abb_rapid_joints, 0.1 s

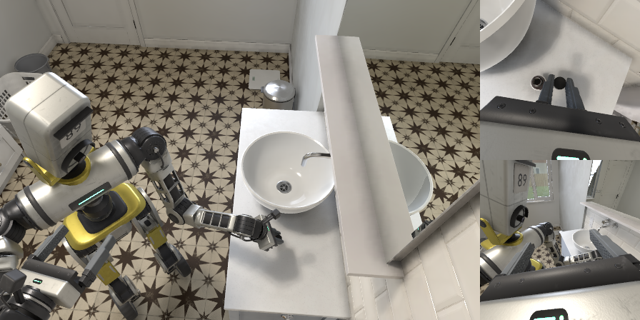R joints 80 24 -27 89 -39 87 -42, 336 -49 626, -51 85 -14, 82 53 20, 110. L joints 19 -2 20 102 147 88 35, 465 432 127, 28 55 -78, 90 -44 1, 23. Torso joints 473. Camera 731 10 1215, -46 40 -79, 66 75 0
T_ROB_R: MoveAbsJ [79.9,23.6,-26.6,89.2,-38.8,87.3,-42.1], vmax, fine, tool0;
T_ROB_R: g_MoveTo 110.0;
T_ROB_L: MoveAbsJ [18.8,-1.8,19.8,101.7,147.2,87.9,35.4], vmax, fine, tool0;
T_ROB_L: g_MoveTo 22.6;
Set_torso [472.8];

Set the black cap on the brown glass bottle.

T_ROB_L: MoveAbsJ [18.5,-1.7,20.0,102.7,147.1,88.5,35.0], vmax, fine, tool0;
T_ROB_L: g_MoveTo 15.2;
